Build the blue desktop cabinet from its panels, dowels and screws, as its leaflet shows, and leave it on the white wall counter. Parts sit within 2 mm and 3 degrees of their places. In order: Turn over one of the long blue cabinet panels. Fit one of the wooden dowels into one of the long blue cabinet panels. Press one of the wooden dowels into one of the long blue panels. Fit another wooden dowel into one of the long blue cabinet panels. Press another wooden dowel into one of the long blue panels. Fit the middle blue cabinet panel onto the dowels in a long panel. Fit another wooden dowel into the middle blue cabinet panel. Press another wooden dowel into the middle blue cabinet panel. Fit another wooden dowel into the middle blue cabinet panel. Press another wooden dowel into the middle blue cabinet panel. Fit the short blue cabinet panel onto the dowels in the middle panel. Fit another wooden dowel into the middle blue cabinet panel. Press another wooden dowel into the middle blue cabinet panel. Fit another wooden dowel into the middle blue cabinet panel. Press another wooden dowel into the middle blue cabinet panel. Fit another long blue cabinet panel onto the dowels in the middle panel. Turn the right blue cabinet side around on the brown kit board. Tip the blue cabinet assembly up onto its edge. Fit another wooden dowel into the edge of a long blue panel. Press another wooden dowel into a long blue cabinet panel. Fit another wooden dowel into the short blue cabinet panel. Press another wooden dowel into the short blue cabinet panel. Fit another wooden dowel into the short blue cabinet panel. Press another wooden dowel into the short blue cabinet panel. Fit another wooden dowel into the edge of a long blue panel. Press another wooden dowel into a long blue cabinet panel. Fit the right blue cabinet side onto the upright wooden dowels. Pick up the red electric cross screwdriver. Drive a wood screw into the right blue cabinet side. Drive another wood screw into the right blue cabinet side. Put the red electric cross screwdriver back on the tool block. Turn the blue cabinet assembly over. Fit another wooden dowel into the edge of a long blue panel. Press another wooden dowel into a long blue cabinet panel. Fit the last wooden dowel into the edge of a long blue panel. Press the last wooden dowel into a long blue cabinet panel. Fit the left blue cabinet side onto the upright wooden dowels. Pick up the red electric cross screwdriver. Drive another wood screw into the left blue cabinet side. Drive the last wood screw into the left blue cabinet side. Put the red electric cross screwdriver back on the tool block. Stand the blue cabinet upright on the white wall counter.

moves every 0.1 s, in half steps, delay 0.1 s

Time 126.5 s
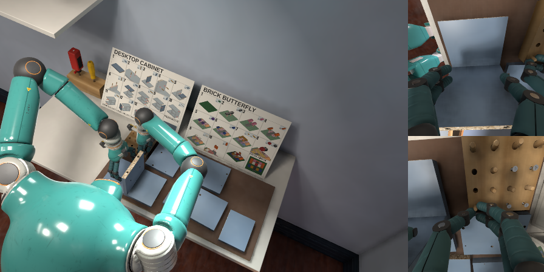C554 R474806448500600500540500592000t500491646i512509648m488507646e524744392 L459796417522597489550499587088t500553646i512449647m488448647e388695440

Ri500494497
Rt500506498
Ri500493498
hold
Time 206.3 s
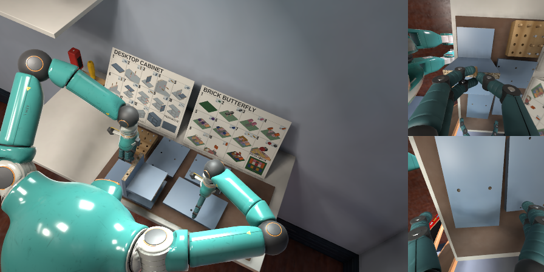C554 R540797390499600500546500589126t500413638i512586639m488586639e579721328 L465769413499600497540503591000t500508645i512491647m488497645e401677430

L506476441
L504496459
L503510478
L502514492
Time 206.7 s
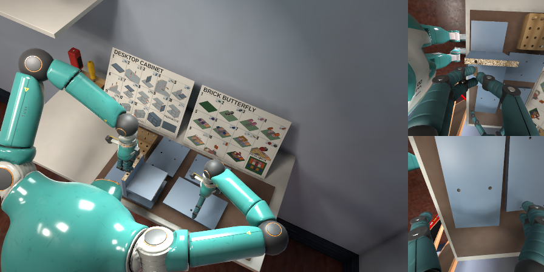C554 R540797390499600500546500589126t500413638i512586639m488586639e579721328 L466765401498600495540505591000t500508645i512491647m488497645e404672425

L500510500
L499506502
hold
hold
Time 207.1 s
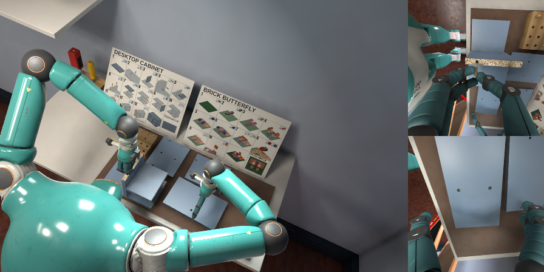C554 R540797390499600500546500589126t500413638i512586639m488586639e579721328 L467767401498600495540505591000t500508645i512491647m488497645e405672426

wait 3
L497508501501500496500
L494518505500500492500
L492526504499500489500
L492528504499500489500
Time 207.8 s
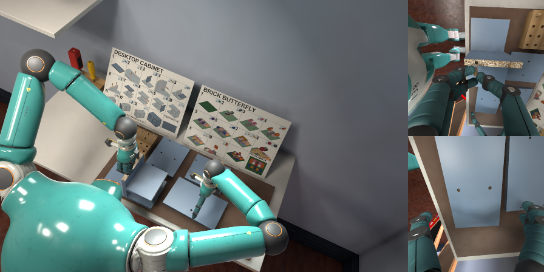C554 R540797390499600500546500589126t500413638i512586639m488586639e579721328 L466769402502600495540503591000t500508645i512491647m488497645e403674427

L495520503
L499510502501500498500
L502508501
L500508500
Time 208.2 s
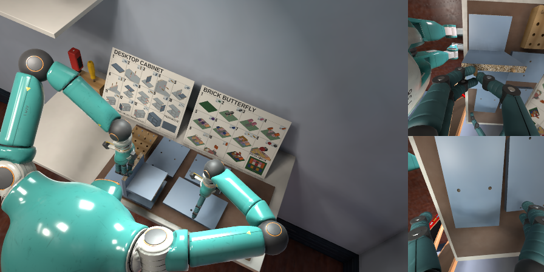C554 R540797390499600500546500589126t500413638i512586639m488586639e579721328 L465773402506600495540502591000t500508645i512491647m488497645e402675428

L500506500
L500506500
Lt500497499i500508497
hold
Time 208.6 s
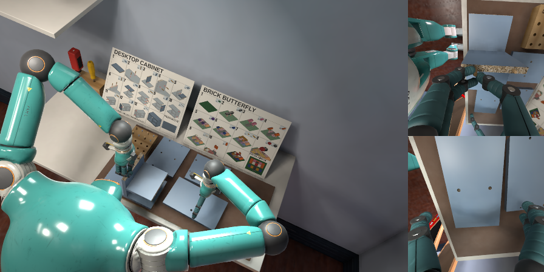C554 R540797390499600500546500589126t500413638i512586639m488586639e579721328 L465774402506600495540502591000t500508644i512491646m488497645e403675428

hold
L500500500
hold
hold
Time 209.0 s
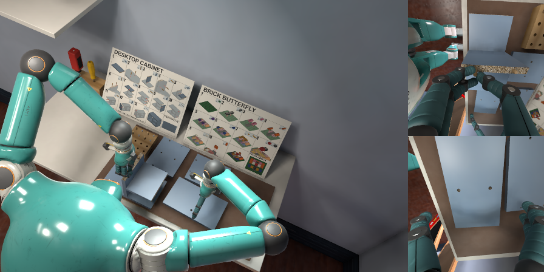C554 R540797390499600500546500589126t500413638i512586639m488586639e579721328 L465774402506600495540502591000t500508645i512491646m488497645e403675428

hold
L500500500
hold
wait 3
Lt500498499i500504499
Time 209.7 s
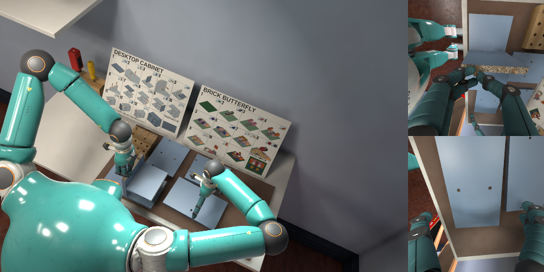C554 R540797390499600500546500589126t500413638i512586639m488586639e579721328 L465774402506600495540502591000t500509645i512491647m488497645e403675428

Lt500499500i500501500
Lt500501500i500499500m500498500
Lt500503500i500497500m500497500
Lt500504499i500496499m500495500
Lt500504500i500496500m500495501
Lm500495501
